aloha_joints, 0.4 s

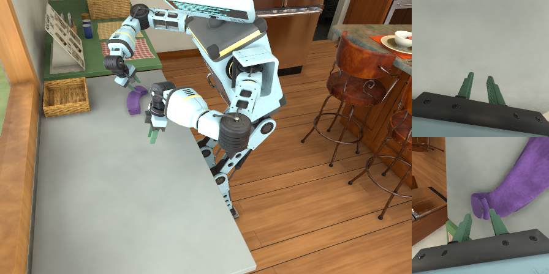R joints 120 34 -115 93 -75 98 -69, 435 -258 861, -45 -32 -83, 68 48 -56, 40. L joints 112 62 -86 127 75 -85 64, 453 266 940, 26 -1 -97, 3 100 0, 30. Torso joints 413. Base. Camera 596 1180 1741, -28 -70 -65, -94 33 5
[1.956, 1.087, -1.505, 2.221, 1.317, -1.477, 1.113, 0.27, 2.099, 0.590, -2.014, 1.625, -1.310, 1.716, -1.204, 0.37, 0.413, 0.000, 0.000, 0.000]

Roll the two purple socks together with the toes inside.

[1.966, 1.088, -1.498, 2.225, 1.325, -1.486, 1.114, 0.27, 2.181, 0.679, -2.023, 1.766, -1.320, 1.654, -1.166, 0.48, 0.410, 0.000, 0.000, 0.000]
